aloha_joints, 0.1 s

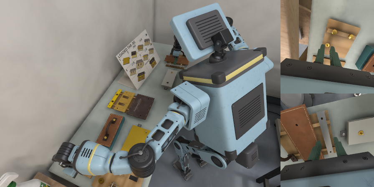R joints 140 29 -118 93 -74 72 21, 547 -157 54, 0 0 -100, -60 80 0, 38. L joints 113 114 -89 71 95 -85 -8, 166 798 48, 0 -1 -100, 58 -81 0, 17. Torso joints 355. Base. Camera -219 667 877, 58 -34 -74, -55 -83 -4
[1.969, 1.995, -1.560, 1.242, 1.666, -1.487, -0.138, 0.15, 2.440, 0.505, -2.056, 1.628, -1.284, 1.252, 0.367, 0.35, 0.355, 0.000, 0.000, 0.000]

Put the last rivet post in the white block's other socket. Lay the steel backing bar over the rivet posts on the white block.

[1.971, 1.990, -1.579, 1.238, 1.671, -1.470, -0.139, 0.15, 2.427, 0.505, -2.061, 1.631, -1.297, 1.239, 0.372, 0.35, 0.355, 0.000, 0.000, 0.000]
